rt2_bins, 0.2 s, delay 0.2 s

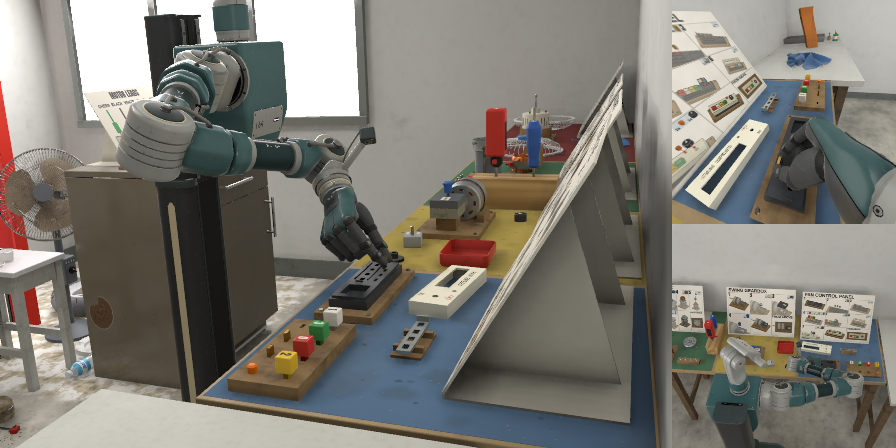R 467 -310 52, 66 -1 -75, -2 -100 0, 1, tips 15 34 125, 16 57 126, 6 45 65, -10 41 58, -21 41 53. Camera 824 -1332 383, -38 89 -24, 92 38 -6

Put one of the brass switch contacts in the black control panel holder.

0 128 128 125 128 128 128 255 128 128 128 128 128 128 128 128 128 128 128 128 128 128 128
